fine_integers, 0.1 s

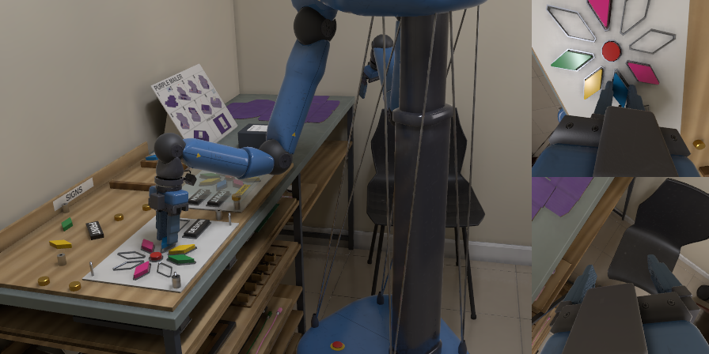R 441 -469 971, 41 -28 -87, -29 -94 17, 94. L 126 709 865, -2 17 -98, 99 13 0, 27. Base. Camera -1111 1428 1533, 71 -61 -35, -66 -75 -5
44137,-46853,97117,28057,-3650,6729,9400,12574,70905,86521,-19777,-22612,-1760,2719,0,0,0

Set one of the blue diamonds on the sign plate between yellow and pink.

44146,-46886,97095,28057,-3650,6720,9400,12631,70959,86305,-19765,-22603,-1770,2114,9,1,0
